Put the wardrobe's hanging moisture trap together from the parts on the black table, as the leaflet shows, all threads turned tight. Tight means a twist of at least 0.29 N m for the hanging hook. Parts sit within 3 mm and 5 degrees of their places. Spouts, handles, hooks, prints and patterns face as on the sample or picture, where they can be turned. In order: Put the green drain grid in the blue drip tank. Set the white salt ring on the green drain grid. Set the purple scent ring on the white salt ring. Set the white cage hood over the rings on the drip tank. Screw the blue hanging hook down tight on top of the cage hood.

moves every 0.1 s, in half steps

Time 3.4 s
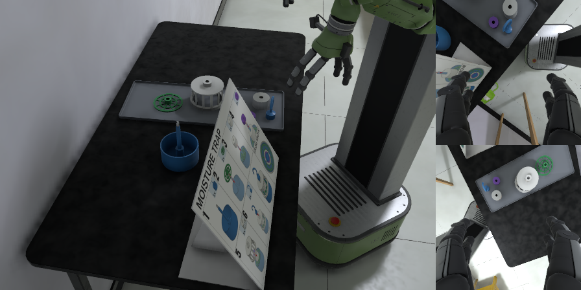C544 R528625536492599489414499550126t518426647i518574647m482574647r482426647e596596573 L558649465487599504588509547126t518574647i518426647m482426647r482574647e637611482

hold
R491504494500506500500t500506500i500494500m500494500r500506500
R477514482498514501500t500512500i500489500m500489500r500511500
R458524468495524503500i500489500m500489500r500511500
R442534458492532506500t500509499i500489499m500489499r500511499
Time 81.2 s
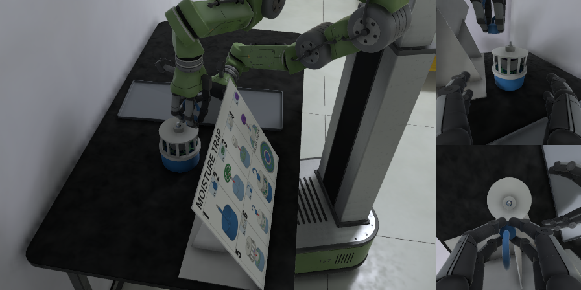C544 R480662444500600500547500588003t519490646i518509646m482511647r482488647e524613506 L485685475455521413411500546126t518574647i518426647m482426647r482574647e560634482

R502498504
hold
hold
hold
R495498507500494500500 L492508487
R489498509500486500500 L482518470
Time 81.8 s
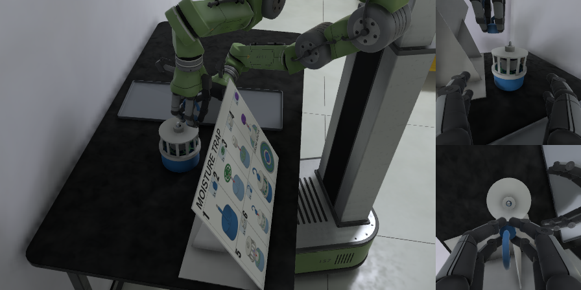C544 R480662444500600500546500589003t519490646i518509646m482511647r482488647e524613506 L484686474455521413411500546126t518574647i518426647m482426647r482574647e560634482

R485500512500482500500 L477524457
R483500512500482500500 L472526451
R483500512500482500500 L472524451
R483500512500482500500 L474520453
R485500512500482500500 L477514457
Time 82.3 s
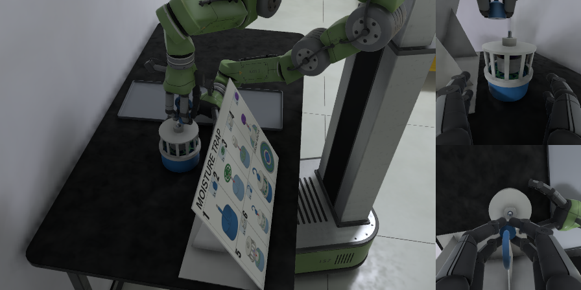C544 R475662447500600500530500595003t519490646i518509646m482511647r482488647e522612507 L477692461456520413411500545126t518574647i518426647m482426647r482574647e557637479

R485498512500482500500 L481508460
R485500512500482500500 L484504468
R485502512500484500500 L489502475
R491510509500488500500 L494500487
R497518506500494502500
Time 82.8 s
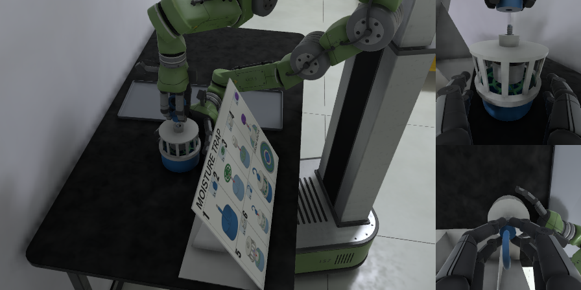C544 R471664449500600500515500599003t519490646i518509646m482511647r482488647e519612508 L472694453455521413411500546126t518574647i518426647m482426647r482574647e556637476

R499512504498498502500
hold
R502498502
hold
Lt500497500i500503500m500503500r500497500
R502500502 Lt500492500i500509500m500509500r500491500
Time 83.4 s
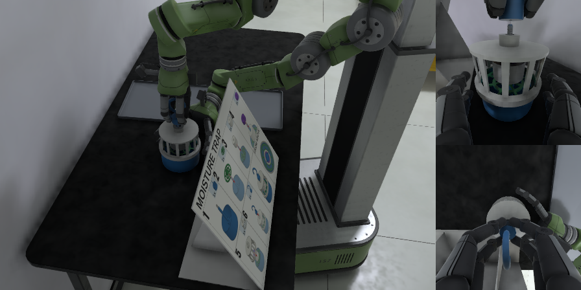C544 R471665450500600500514500599003t519490646i518509646m482511647r482488647e520613509 L472694453455521413411500546126t518573647i518427647m482427647r482573647e556637476

R504500501 Lt500488500i500512500m500512500r500488500
R504502501 Lt500489500i500511500m500511500r500489500
R502502502 Lt500492500i500511500m500511500r500489500
R502504504 Lt500494500i500504500m500504500r500496500
R502504504 Lt500507500i500499500m500504500r500496500
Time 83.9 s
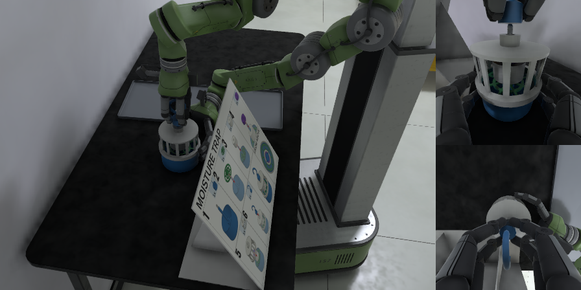C544 R471666450500600500515500599003t519490646i518509646m482511647r482488647e520613509 L472694453455521413411500546106t518561647i518439646m482443647r482557647e556637476

R502506502 Lt500504500i500502500m500501500r500499500
R502506502 Lt500497502i500511502m500509501r500491501
R502506502 Lt500487502i500520502m500517501r500483501
R502504502 Lt500484502i500525501m500523500r500477500
R502502502
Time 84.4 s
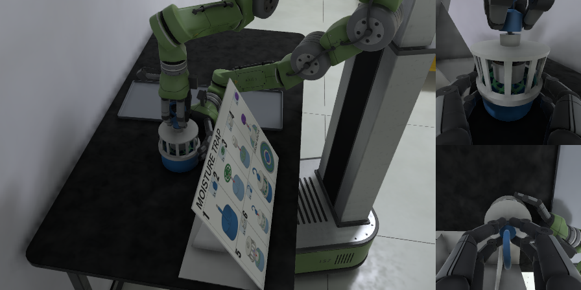C544 R471668450500600500515500599003t519490646i518509646m482511647r482488647e520614509 L472694453455521413411500546104t518561648i518441647m482445647r482555647e556637476

Lr500478500
hold
hold
R502500502500518500500
R502500502500542500500
R502500502500574500500
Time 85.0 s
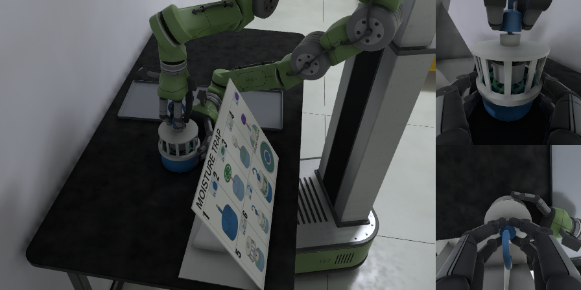C544 R471668450500600500535500594003t519490646i518509646m482511647r482489647e520613509 L472694453455521413411500546103t518561648i518442647m482445647r482555647e556637476

R502500502500600500500
R502500502500612500500
R502500502500614500500e498500500
R502500502500614500500 Le498496500
R502500502500614500500e498498502
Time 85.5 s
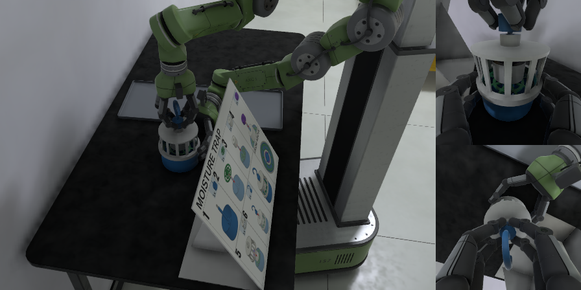C544 R471668450500600500598500518003t519490646i518509646m482511647r482489647e520613509 L472694453455521413411500546103t518561648i518442647m482446647r482555647e556638476

R502500502500616500500 Le496492500
R502500502500616500500
R500500502500614500500
R500500504498614500500
R502500504498614500500
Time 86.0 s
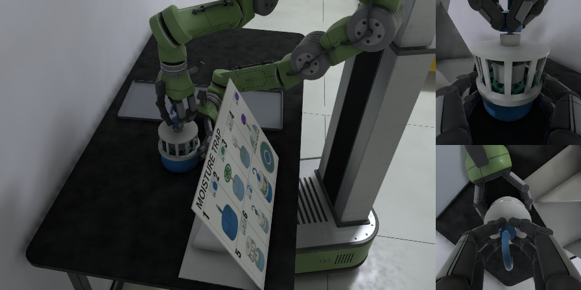C544 R471669450500600500564500423003t519490646i518508646m482511647r482489646e520612509 L472694453455521413411500546103t518561648i518442647m482446647r482555647e556637476

R502500504500614500500e498498502
R502500502500616500500
R502500502500616500500 L500498500
R502500504500614498500
R502500504500614498500e498498500 Le496498500
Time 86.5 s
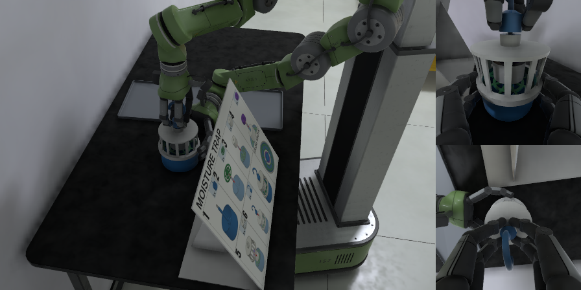C544 R471669450500600500464500407003t519490646i518509646m482512647r482489646e520610509 L472694453455521413411500546103t518561648i518442647m482446647r482555647e556637476

R502500502500614500500
R502500502500616500500
R502500502500616500500
R502500504500616500500
R502500504500614500500
